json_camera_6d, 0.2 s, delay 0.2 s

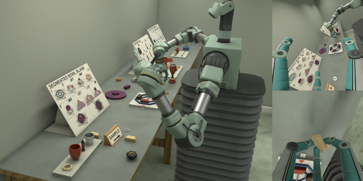R 176 -62 2068, 10 89 44, 86 15 -49, 23, tips 0 -18 145, 24 14 146, -13 4 144. L 30 -110 1313, -8 -30 95, 99 3 10, 142, tips 0 82 147, 71 -41 147, -71 -41 147. Base. Camera 778, 1 -93 -37
{"right": {"position": [0.176, -0.062, 2.068], "rotation": [0.506, -0.424, 0.751, 0.857, 0.147, -0.495], "gripper": 0.023, "thumb": [0.000, -0.018, 0.145], "index": [0.024, 0.014, 0.146], "middle": [-0.013, 0.004, 0.144]}, "left": {"position": [0.030, -0.110, 1.313], "rotation": [0.062, -0.952, -0.300, 0.995, 0.034, 0.096], "gripper": 0.142, "thumb": [0.000, 0.082, 0.147], "index": [0.071, -0.041, 0.147], "middle": [-0.071, -0.041, 0.147]}, "base": [0.000, 0.000, 0.000]}

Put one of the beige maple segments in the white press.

{"right": {"position": [0.125, -0.051, 2.017], "rotation": [0.897, -0.276, 0.346, 0.420, 0.284, -0.862], "gripper": 0.008, "thumb": [0.000, -0.015, 0.144], "index": [0.012, 0.006, 0.141], "middle": [-0.007, 0.007, 0.142]}, "left": {"position": [0.030, -0.110, 1.313], "rotation": [0.061, -0.952, -0.301, 0.995, 0.033, 0.095], "gripper": 0.142, "thumb": [0.000, 0.082, 0.147], "index": [0.071, -0.041, 0.147], "middle": [-0.071, -0.041, 0.147]}, "base": [0.000, 0.000, 0.000]}
